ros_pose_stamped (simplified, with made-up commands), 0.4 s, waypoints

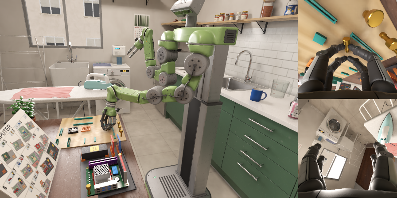R 222 -632 1237, 24 -75 -62, 74 56 -39, 126, tips 18 -74 147, 18 74 147, -18 74 147, -18 -74 147. L 521 -105 779, 22 17 -96, -62 79 0, 6, tips 18 9 146, 18 -13 147, -18 -7 147, -18 7 147. Base. Camera 578 986 1381, -28 -90 -34, -96 29 4
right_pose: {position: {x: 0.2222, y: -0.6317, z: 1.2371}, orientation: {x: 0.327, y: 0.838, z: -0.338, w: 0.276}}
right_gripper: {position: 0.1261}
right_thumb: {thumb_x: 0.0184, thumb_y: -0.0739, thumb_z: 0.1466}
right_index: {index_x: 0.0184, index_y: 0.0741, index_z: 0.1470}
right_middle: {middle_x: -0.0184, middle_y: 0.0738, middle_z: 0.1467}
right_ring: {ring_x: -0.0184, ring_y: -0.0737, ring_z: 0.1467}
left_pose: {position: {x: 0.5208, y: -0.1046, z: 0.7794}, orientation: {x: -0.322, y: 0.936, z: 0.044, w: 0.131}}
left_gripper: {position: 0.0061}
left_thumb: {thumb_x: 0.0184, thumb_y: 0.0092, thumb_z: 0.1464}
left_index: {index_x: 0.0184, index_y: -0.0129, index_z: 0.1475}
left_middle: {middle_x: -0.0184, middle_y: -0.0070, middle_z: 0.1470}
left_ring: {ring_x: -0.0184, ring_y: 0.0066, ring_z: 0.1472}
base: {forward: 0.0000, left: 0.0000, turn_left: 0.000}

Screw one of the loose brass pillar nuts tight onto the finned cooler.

right_pose: {position: {x: 0.2225, y: -0.6318, z: 1.2370}, orientation: {x: 0.328, y: 0.838, z: -0.338, w: 0.277}}
right_thumb: {thumb_x: 0.0184, thumb_y: -0.0738, thumb_z: 0.1467}
right_middle: {middle_x: -0.0184, middle_y: 0.0736, middle_z: 0.1467}
right_ring: {ring_x: -0.0184, ring_y: -0.0736, ring_z: 0.1467}
left_pose: {position: {x: 0.5206, y: -0.1039, z: 0.7779}, orientation: {x: -0.322, y: 0.937, z: 0.046, w: 0.131}}
left_gripper: {position: 0.0000}
left_thumb: {thumb_x: 0.0184, thumb_y: -0.0008, thumb_z: 0.1424}
left_index: {index_x: 0.0184, index_y: 0.0041, index_z: 0.1405}
left_middle: {middle_x: -0.0184, middle_y: 0.0050, middle_z: 0.1400}
left_ring: {ring_x: -0.0184, ring_y: -0.0054, ring_z: 0.1402}
base: {forward: 0.0001, left: 0.0001, turn_left: 0.000}
